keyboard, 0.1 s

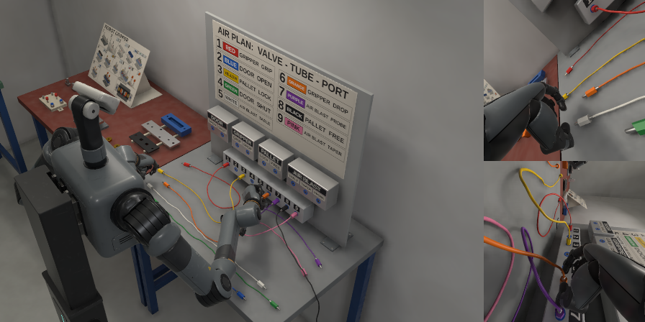R 79 1400 1483, 63 53 57, -56 -19 81, 6, tips 17 30 108, 25 61 109, 6 44 75, -13 40 66. L -390 1440 1652, -11 99 12, -54 4 -84, 12, tips 17 -27 108, 26 -66 109, 6 -44 75, -13 -40 67. Base. Camera 1485, 0 63 77, 100 0 0

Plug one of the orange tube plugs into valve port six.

R> a1 x4 index 1 -2 1 L> d3 f8 s4 k2 e1 l2
